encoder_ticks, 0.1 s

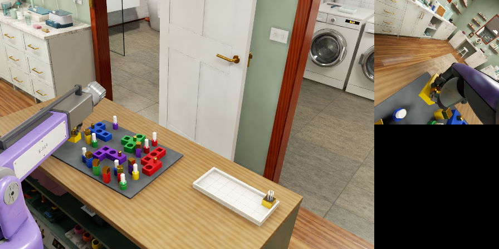R joints -39 86 162 37 -84 -90, 472 487 133, 0 0 -100, -58 82 0, 7, tips 15 37 122, 23 60 122, 6 59 123, -8 28 67, -16 31 58. Torso joints 702. Base. Camera 9 -814 982, 55 66 -52, 78 -62 5
1605,3023,162,2472,1091,1028,7,15,37,122,23,60,122,6,59,123,-8,28,67,-16,31,58,702,0,0,2048

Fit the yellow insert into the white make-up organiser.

1605,3030,161,2472,1083,1032,0,17,57,113,22,51,119,6,49,118,-8,29,64,-16,31,58,702,0,0,2048
